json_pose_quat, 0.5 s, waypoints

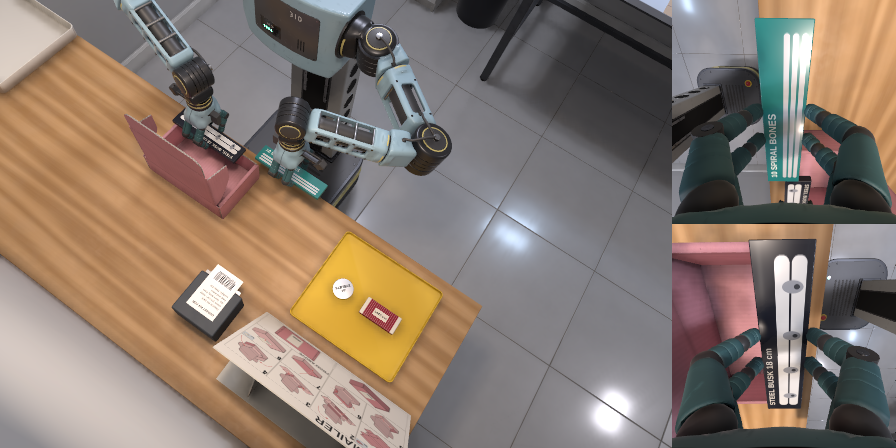R 411 -27 114, -1 -1 -100, -100 0 1, 45, tips 18 -31 130, 19 30 131, -19 30 131, -19 -31 131. L 381 216 142, 0 0 -100, 100 1 0, 40, tips 19 28 130, 19 -28 131, -19 -28 131, -19 28 131. Base. Camera 862 549 1215, -37 -14 -92, -56 82 10
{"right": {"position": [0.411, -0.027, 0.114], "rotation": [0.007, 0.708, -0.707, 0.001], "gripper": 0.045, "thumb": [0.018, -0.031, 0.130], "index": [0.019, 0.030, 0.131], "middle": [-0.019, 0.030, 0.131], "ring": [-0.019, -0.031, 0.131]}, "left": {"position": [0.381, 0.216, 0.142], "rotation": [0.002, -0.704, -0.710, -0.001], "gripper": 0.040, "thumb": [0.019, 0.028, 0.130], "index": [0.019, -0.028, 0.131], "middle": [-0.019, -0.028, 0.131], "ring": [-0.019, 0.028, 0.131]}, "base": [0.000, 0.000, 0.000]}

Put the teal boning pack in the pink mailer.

{"right": {"position": [0.461, -0.006, 0.030], "rotation": [0.000, 0.708, -0.706, 0.000], "gripper": 0.030, "thumb": [0.018, -0.022, 0.129], "index": [0.019, 0.016, 0.127], "middle": [-0.019, 0.016, 0.127], "ring": [-0.019, -0.017, 0.128]}, "left": {"position": [0.382, 0.216, 0.142], "gripper": 0.025, "thumb": [0.019, 0.020, 0.129], "index": [0.019, -0.014, 0.127], "middle": [-0.019, -0.015, 0.127], "ring": [-0.019, 0.015, 0.128]}}
